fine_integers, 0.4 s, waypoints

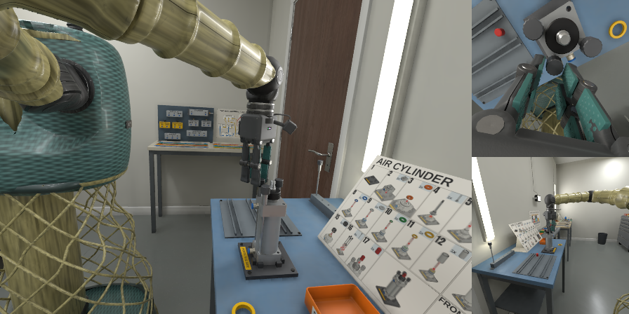R 603 -368 217, 0 0 -100, -73 -68 0, 26. Base. Camera 471 -862 376, 16 96 -22, 99 -15 6
60269,-36783,21693,-28819,12467,32,2573,0,0,0

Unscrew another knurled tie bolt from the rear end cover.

61609,-36273,21740,-21245,23107,42,2576,4,1,3
